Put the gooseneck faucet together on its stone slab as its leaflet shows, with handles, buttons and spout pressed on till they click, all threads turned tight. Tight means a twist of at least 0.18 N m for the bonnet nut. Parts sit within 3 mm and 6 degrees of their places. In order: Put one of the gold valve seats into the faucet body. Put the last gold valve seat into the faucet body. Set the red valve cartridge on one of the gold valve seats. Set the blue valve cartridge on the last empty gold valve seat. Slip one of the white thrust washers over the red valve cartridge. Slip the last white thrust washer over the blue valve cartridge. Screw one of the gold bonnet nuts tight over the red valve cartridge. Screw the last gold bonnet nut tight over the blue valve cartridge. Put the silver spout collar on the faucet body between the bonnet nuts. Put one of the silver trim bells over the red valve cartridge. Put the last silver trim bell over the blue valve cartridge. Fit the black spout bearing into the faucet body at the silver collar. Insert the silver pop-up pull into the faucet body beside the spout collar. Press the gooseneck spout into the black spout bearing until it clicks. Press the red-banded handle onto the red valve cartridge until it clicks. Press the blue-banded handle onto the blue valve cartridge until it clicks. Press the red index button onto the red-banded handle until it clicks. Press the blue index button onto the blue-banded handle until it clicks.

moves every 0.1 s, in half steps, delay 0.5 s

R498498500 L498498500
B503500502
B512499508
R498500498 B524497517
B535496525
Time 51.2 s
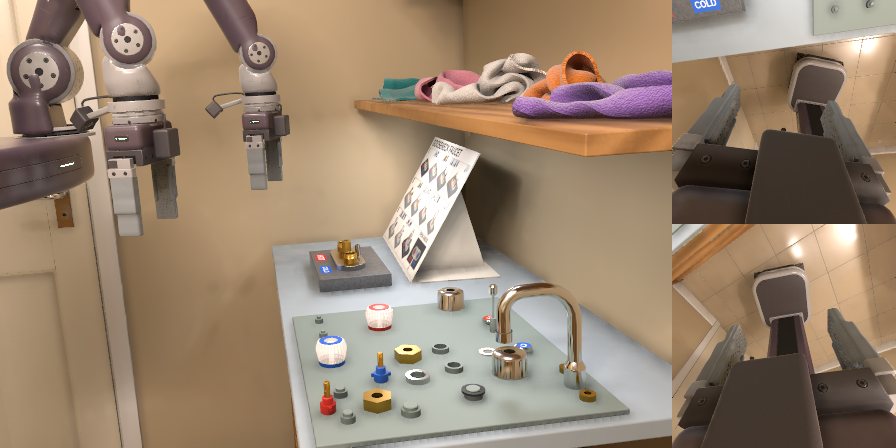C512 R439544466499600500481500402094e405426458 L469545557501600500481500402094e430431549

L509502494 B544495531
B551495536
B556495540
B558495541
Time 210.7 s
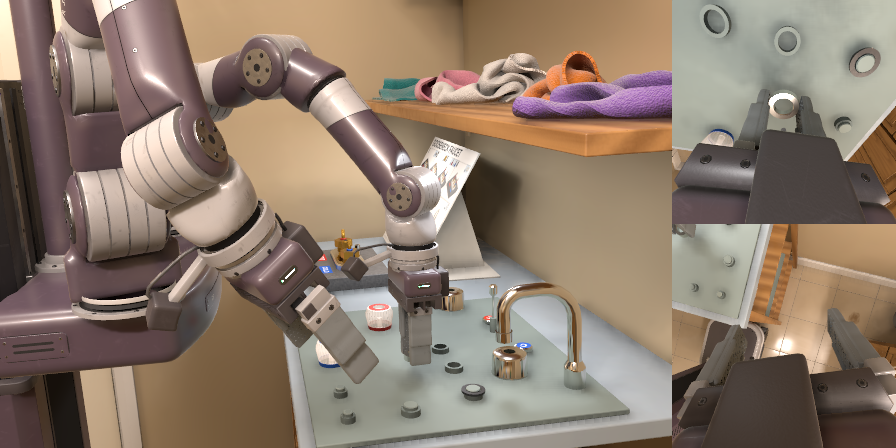C512 R498562397547583529552500415094e450460419 L525594475500600499515499401033e479489505

L481484608
L483484609
L483484609
L483484608502498501500
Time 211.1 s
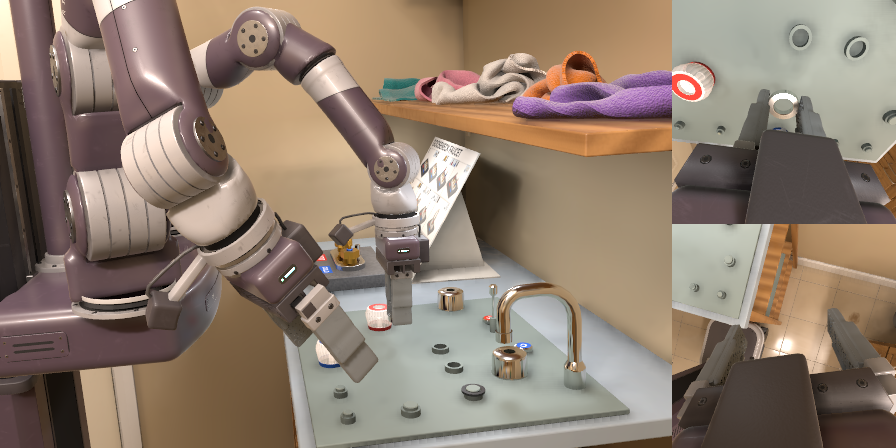C512 R498562398547583529552500415094e450460418 L522589495500600499510499401033e477483514

L483484609502496501500
L483484609503494499500
L482484607503494499500
L483484608502494501500
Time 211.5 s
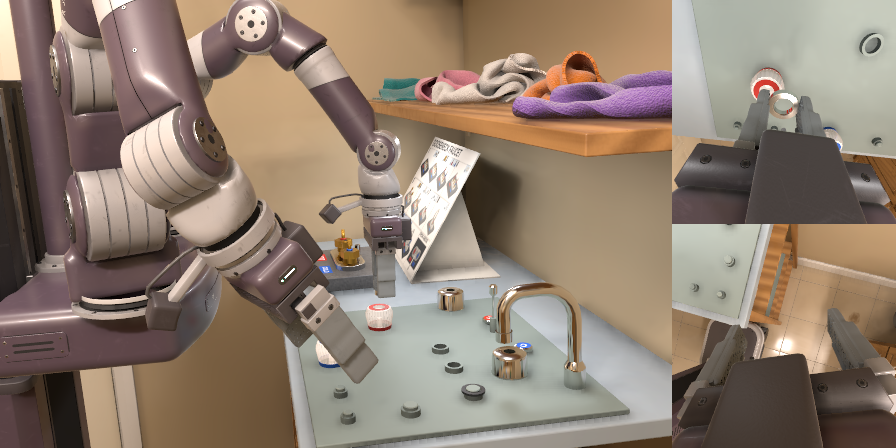C512 R498562397547583529552500415094e450460418 L518586519500600499509499400033e473477527

L483484609
L483484609502496501500
L483484608
L483486609502496501500
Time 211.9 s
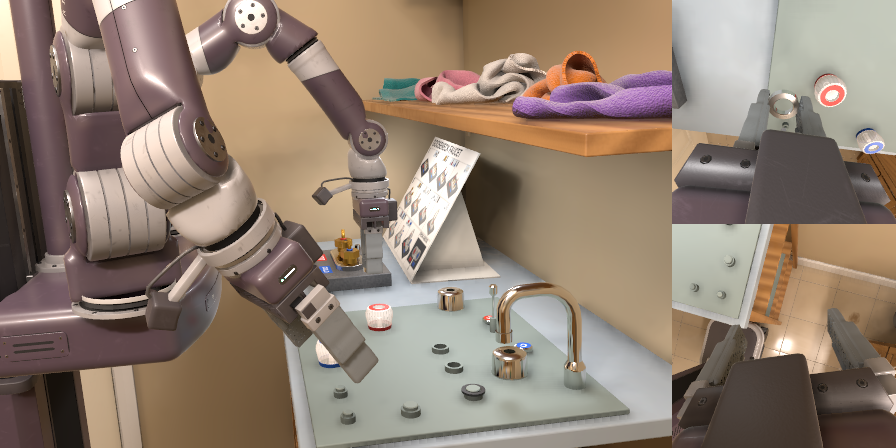C512 R498562397547583529552500415094e450460418 L514583542500600499512499401033e469473539

L483486609
L483486609
L483490608
L484502606503504499500
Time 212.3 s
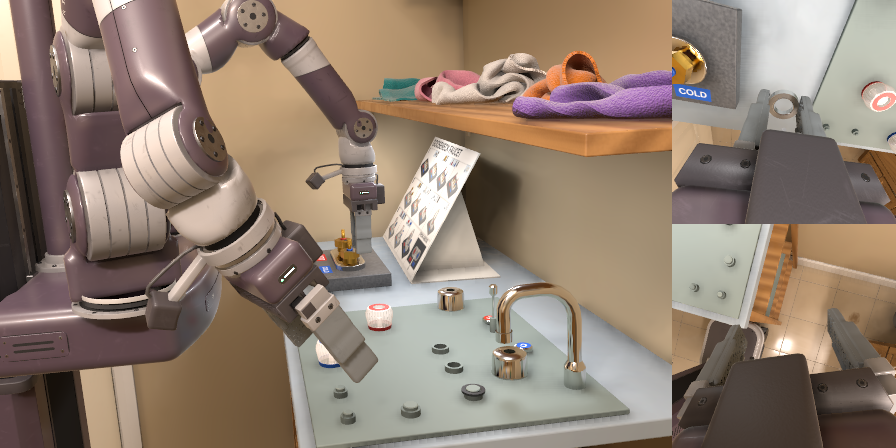C512 R498562398547583529552500415094e450460418 L511580566500600499515499401033e466472550

L485516599503506499500
L489532568502506501500
L494540535502506501500
L498526513
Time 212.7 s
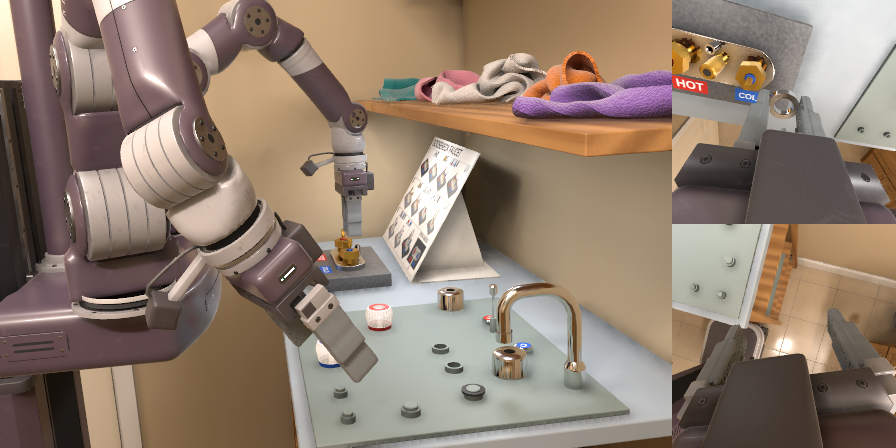C512 R498562398547583529552500415094e450460418 L507577589500600499517499401033e464474560

L499508502503502499500
hold
hold
L498502499
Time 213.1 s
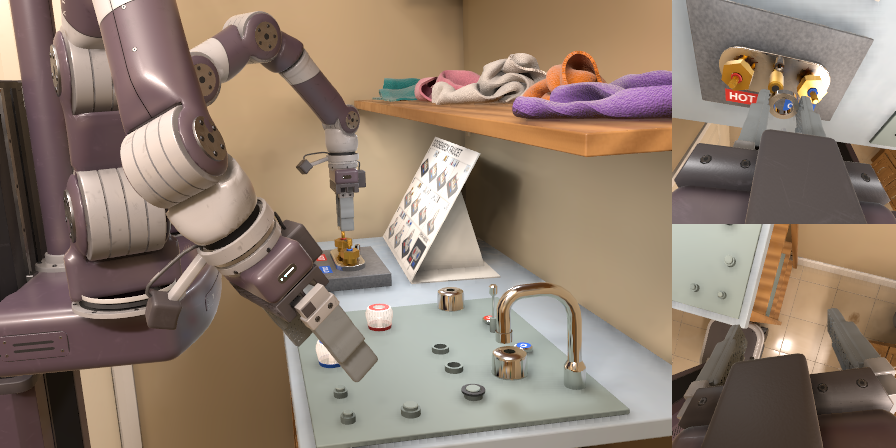C512 R498562398547583529552500415094e450460418 L504580608499600499514499401033e465480572

L497506501
L497510501
L498512499
L498512499
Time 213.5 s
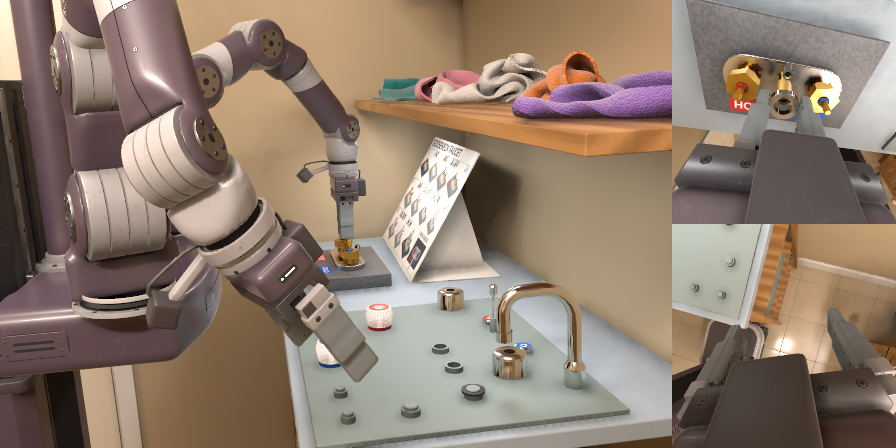C512 R498562398547583529552500415094e450460418 L504584610500600500512501401033e466482573

L500510500
L500506500
hold
hold
